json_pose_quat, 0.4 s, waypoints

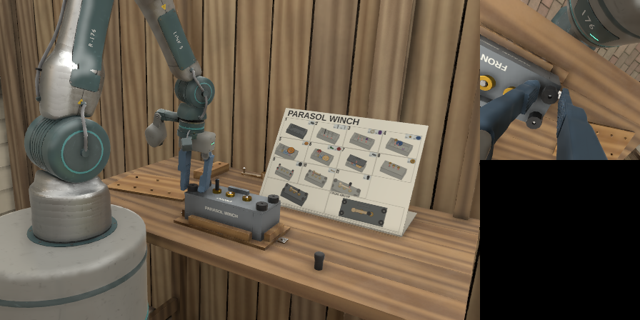R 350 25 97, -3 8 -100, -44 90 9, 36. Base. Camera -322 -802 465, 70 66 -27, 70 -72 4
{"arm": {"position": [0.350, 0.025, 0.097], "rotation": [0.004, 0.224, -0.974, -0.043], "gripper": 0.036}, "base": [0.000, 0.000, 0.000]}

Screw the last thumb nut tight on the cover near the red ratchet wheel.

{"arm": {"position": [0.341, 0.014, 0.097], "rotation": [0.027, 0.635, -0.771, -0.032]}}
